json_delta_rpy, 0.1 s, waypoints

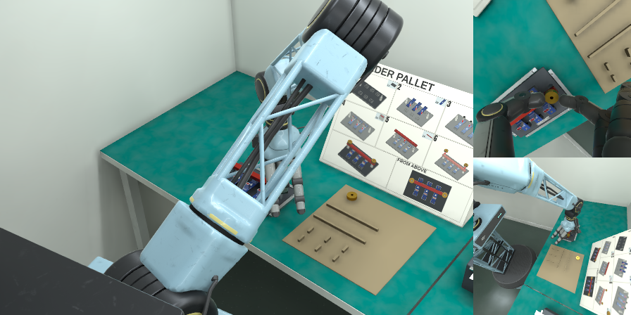R 701 136 55, -3 -2 -100, -81 -59 4, 23, tips 0 -24 158, 30 123 159, 0 22 160, -30 123 158. Camera -319 -404 1022, 67 43 -61, 50 -86 -6

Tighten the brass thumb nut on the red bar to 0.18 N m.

{"arm": {"position": {"x": -0.1, "y": 0.2, "z": -0.4}, "rotation": {"roll": 0.1, "pitch": -0.1, "yaw": -0.1}, "grip": 0.10, "thumb": {"thumb_x": 0.0, "thumb_y": 4.7, "thumb_z": -0.9}, "index": {"index_x": 0.0, "index_y": 2.4, "index_z": -1.5}, "middle": {"middle_x": 0.0, "middle_y": -4.5, "middle_z": 0.0}, "ring": {"ring_x": 0.0, "ring_y": 2.2, "ring_z": -1.5}}}
